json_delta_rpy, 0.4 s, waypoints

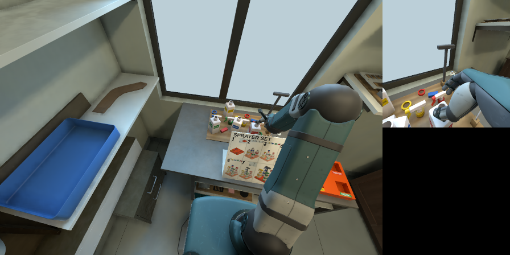R 661 -127 186, 47 35 -81, 60 -80 1, 44, tips 15 18 125, 23 76 125, 6 76 126. Base. Camera 14 187 855, 60 11 -79, 19 -98 0

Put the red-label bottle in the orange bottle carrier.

{"arm": {"position": {"x": -1.7, "y": 0.6, "z": -38.2}, "rotation": {"roll": -0.1, "pitch": 0.1, "yaw": -0.1}, "grip": 0.34, "thumb": {"thumb_x": 0.0, "thumb_y": 7.0, "thumb_z": 0.0}, "index": {"index_x": 0.0, "index_y": -4.0, "index_z": 0.0}, "middle": {"middle_x": 0.0, "middle_y": -6.0, "middle_z": 0.0}}}
